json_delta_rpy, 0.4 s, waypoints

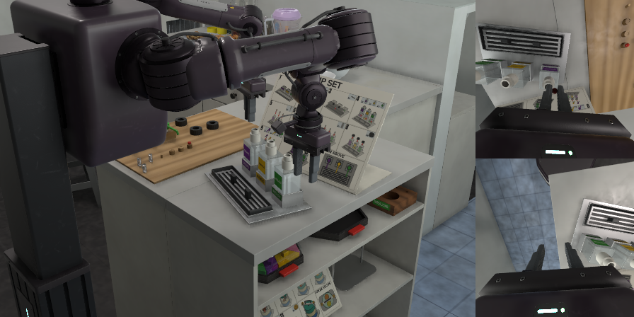R 491 -157 159, 0 0 -100, 4 100 0, 40. L 609 172 185, 0 1 -100, 29 96 0, 10. Base. Camera -432 -965 783, 59 68 -43, 75 -66 -1

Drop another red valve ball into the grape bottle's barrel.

{"right": {"position": {"x": 0.0, "y": -0.2, "z": 0.0}, "rotation": {"roll": -0.1, "pitch": 0.0, "yaw": 0.0}}, "left": {"position": {"x": 6.4, "y": -19.5, "z": 8.1}, "rotation": {"roll": -0.1, "pitch": -0.1, "yaw": 0.0}, "grip": 0.00}, "base": {"forward": 0.0, "left": -0.1, "turn_left": 0.0}}
